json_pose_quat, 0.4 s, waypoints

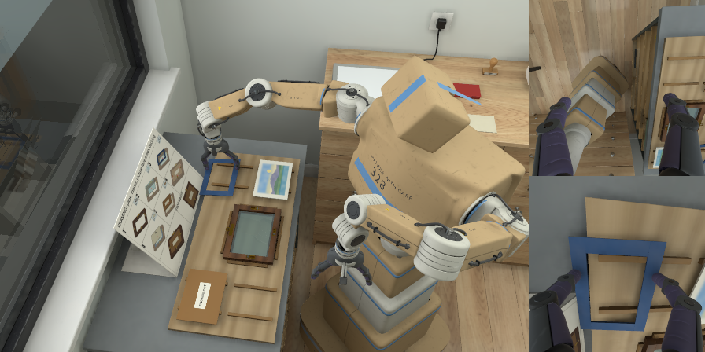R 315 -633 32, -7 8 -99, -75 65 10, 101, tips 0 -59 146, 0 59 146. L 341 78 262, 0 0 -100, 74 -67 0, 126, tips 0 75 146, 0 -74 147. Base. Camera 871 547 1531, -34 -54 -77, -83 56 -3
{"right": {"position": [0.315, -0.633, 0.032], "rotation": [0.015, 0.416, -0.908, -0.048], "gripper": 0.101, "thumb": [0.000, -0.059, 0.146], "index": [0.000, 0.059, 0.146]}, "left": {"position": [0.341, 0.078, 0.262], "rotation": [0.001, -0.915, -0.404, 0.000], "gripper": 0.126, "thumb": [0.000, 0.075, 0.146], "index": [0.000, -0.074, 0.147]}, "base": [0.000, 0.000, 0.000]}

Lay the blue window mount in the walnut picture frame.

{"right": {"position": [0.314, -0.633, 0.048], "rotation": [0.016, 0.417, -0.908, -0.050], "gripper": 0.086, "thumb": [0.000, -0.025, 0.144], "index": [0.000, 0.007, 0.139]}, "left": {"position": [0.341, 0.077, 0.262]}}
